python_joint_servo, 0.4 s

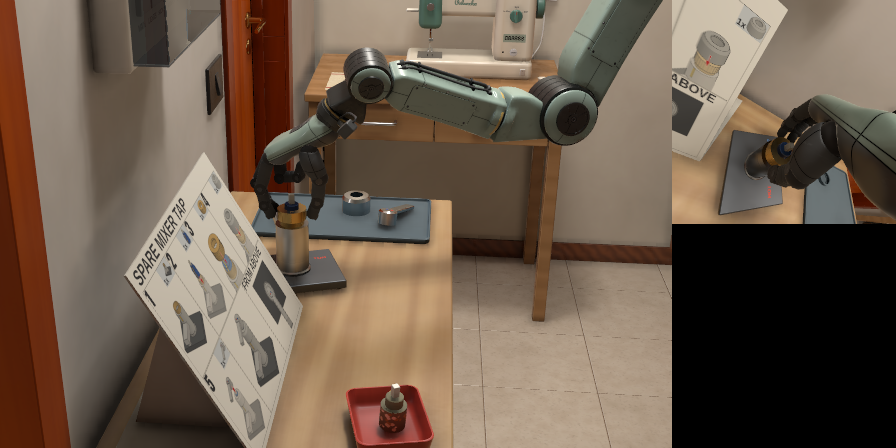R joints -38 21 89 -16 -76 24, 603 355 132, 0 -1 -100, 98 21 0, 51, tips 19 21 149, 31 91 150, 8 91 150, -13 49 78. Torso joints 785. Base. Camera -116 1730 790, 38 -83 -41, -91 -42 0
arm.servo_j([-0.655, 0.360, 1.554, -0.276, -1.332, 0.427])
arm.gripper.move(0.051)
arm.move_thumb(0.019, 0.021, 0.149)
arm.move_index(0.031, 0.091, 0.150)
arm.move_middle(0.008, 0.091, 0.150)
arm.move_ring(-0.013, 0.049, 0.078)
torso.move(0.785)
base.move(0.000, 0.000, 0.000)

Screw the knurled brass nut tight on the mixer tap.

arm.servo_j([-0.525, 0.361, 1.552, 0.129, -1.276, -0.203])
arm.move_index(0.031, 0.090, 0.150)
arm.move_middle(0.008, 0.092, 0.150)
arm.move_ring(-0.013, 0.048, 0.080)
